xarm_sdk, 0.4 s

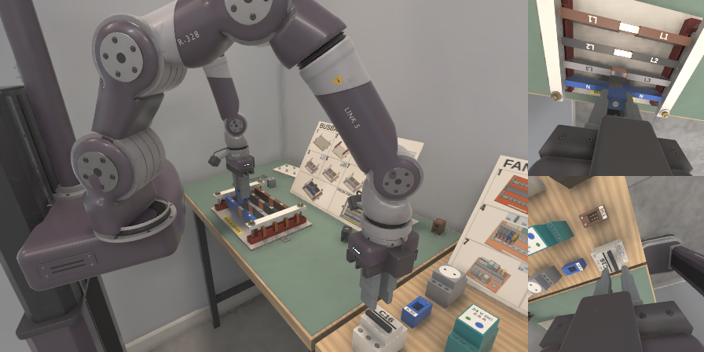R 406 -392 987, 1 1 -100, -100 1 -1, 21. L 341 134 970, 1 0 -100, 17 -99 0, 28. Base. Camera 116 -666 1361, 33 87 -38, 93 -38 -6
right.set_servo_cartesian([406.4, -391.6, 987.3, -179.6, 0.3, -90.7])
right.set_gripper_position(188)
left.set_servo_cartesian([341.4, 134.3, 969.7, 180.0, -0.4, 9.9])
left.set_gripper_position(258)
base.move(0.0, 0.0, 0.0)

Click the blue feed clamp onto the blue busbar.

right.set_servo_cartesian([406.4, -391.7, 987.3, -179.5, 0.3, -90.7])
left.set_servo_cartesian([331.8, 131.8, 954.4, 180.0, 0.1, 9.9])
left.set_gripper_position(2)
base.move(-0.1, 0.1, 0.0)
